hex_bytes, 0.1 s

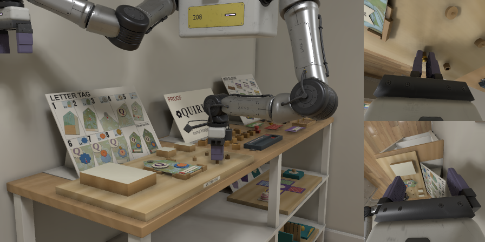R -447 -20 1013, 0 100 0, -82 0 57, 94. L 119 333 1229, 0 100 0, 21 0 98, 13. Base. Camera 384, 0 17 99, 100 0 0

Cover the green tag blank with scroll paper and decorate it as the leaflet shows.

8008008008008008000008167EE773800800800FFF800800800
